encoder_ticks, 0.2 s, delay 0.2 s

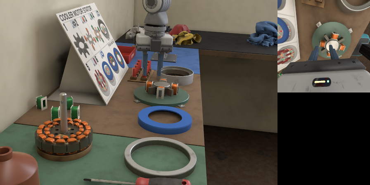R joints 29 39 99 0 41 54, 548 -269 84, 0 -1 -100, -99 -14 0, 36. Torso joints 481. Camera 581 747 382, 1 -94 -34, -100 -2 5
2375,2492,3178,2043,2518,2661,36,481

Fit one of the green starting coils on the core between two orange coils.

2256,2542,3081,2043,2564,2432,36,481
